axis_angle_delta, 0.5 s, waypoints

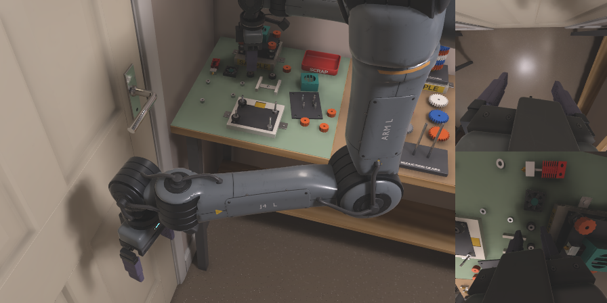R 450 -295 50, -1 0 -100, 52 -86 0, 38. L 330 380 70, 0 0 -100, 0 -100 0, 94. Base. Camera -23 729 852, 33 -61 -72, -88 -47 0

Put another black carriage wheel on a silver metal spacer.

right position: -0.1 -0.1 -3.4; rotation: -0.05 -1.00 0.03 0.4
left position: 0.0 0.0 0.0
